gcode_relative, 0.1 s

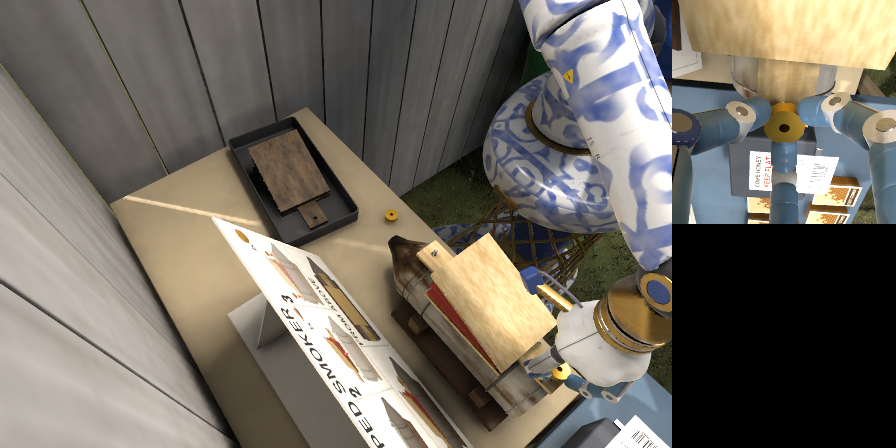R 418 297 162, 0 1 -100, -94 34 0, 20, tips 0 -18 145, 16 9 146, -16 9 145. Base. Camera 731 279 719, -29 -47 -83, -85 53 -1

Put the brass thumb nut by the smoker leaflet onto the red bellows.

G91 G1 X0.0 Y0.1 Z-2.3 A0.0 B0.0 C-1.0 S5.2
M100 (thumb) 0.0 3.4 -1.9
M100 (index) -4.2 -2.7 -3.5
M100 (middle) 4.2 -2.6 -3.6
